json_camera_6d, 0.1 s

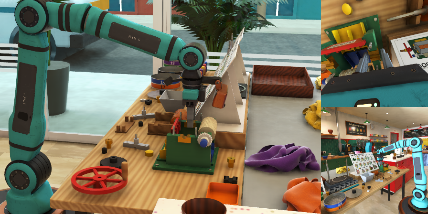R 103 50 1615, -1 96 29, 19 -29 94, 35. Base. Camera 1414, 1 -96 -30
{"arm": {"position": [0.103, 0.050, 1.615], "rotation": [-0.981, -0.065, 0.184, 0.195, -0.287, 0.938], "gripper": 0.035}, "base": [0.000, 0.000, 0.000]}

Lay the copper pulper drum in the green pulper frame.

{"arm": {"position": [0.104, 0.040, 1.612], "rotation": [-0.977, -0.071, 0.200, 0.212, -0.286, 0.935], "gripper": 0.042}, "base": [0.000, 0.000, 0.000]}
